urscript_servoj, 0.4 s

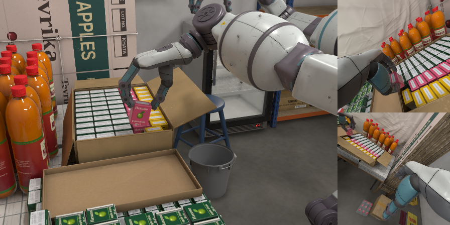R joints -25 79 107 119 96 -98 19, 452 -560 427, 0 0 -100, 100 0 0, 119, tips 21 -14 152, 30 130 154, 6 130 155. L joints 130 28 -84 104 45 -83 76, 838 -37 284, 28 0 -96, -96 1 -28, 42, tips 21 -27 153, 34 -90 154, 9 -90 154. Torso joints 315. Base. Camera 992 775 622, -24 -88 -41, -96 26 0
servoj([-0.4380, 1.3783, 1.8635, 2.0815, 1.6781, -1.7162, 0.3288]) # right
rq_move(0) # right
set_thumb([0.021, -0.014, 0.152]) # right
set_index([0.030, 0.130, 0.154]) # right
set_middle([0.006, 0.130, 0.155]) # right
servoj([2.2764, 0.4888, -1.4748, 1.8164, 0.7909, -1.4502, 1.3311]) # left
rq_move(165) # left
set_thumb([0.021, -0.027, 0.153]) # left
set_index([0.034, -0.090, 0.154]) # left
set_middle([0.009, -0.090, 0.154]) # left
set_torso([0.315])
set_base([0.000, 0.000, 0.0000])

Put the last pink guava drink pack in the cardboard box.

servoj([-0.4375, 1.3781, 1.8641, 2.0812, 1.6791, -1.7165, 0.3289]) # right
servoj([2.2728, 0.4792, -1.4866, 1.8143, 0.7549, -1.4353, 1.3461]) # left
rq_move(196) # left
set_thumb([0.022, -0.036, 0.151]) # left
set_index([0.033, -0.086, 0.153]) # left
set_middle([0.009, -0.085, 0.153]) # left
